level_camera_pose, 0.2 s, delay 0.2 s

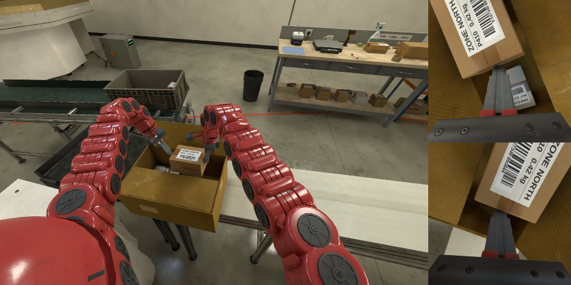R -35 613 498, -13 99 2, -10 -3 99, 0. L -203 624 539, 43 90 -10, -51 15 -84, 0. Camera 853, 0 71 71, 100 0 0
R491653375487599502490497599000 L449656385543590490449515416000

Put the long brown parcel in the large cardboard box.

R489653375486599503489496599000 L451656384545589489448516416000
